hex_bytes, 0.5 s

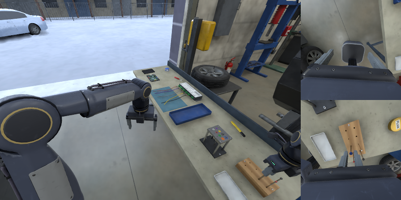R 512 569 217, 0 100 0, 99 0 15, 19. L -40 470 385, 0 100 0, 100 0 -9, 110. Base. Camera 686, 0 62 79, 100 0 0

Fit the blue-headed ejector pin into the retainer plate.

7FE8008088097FA801FFF800800800800800800000800800800
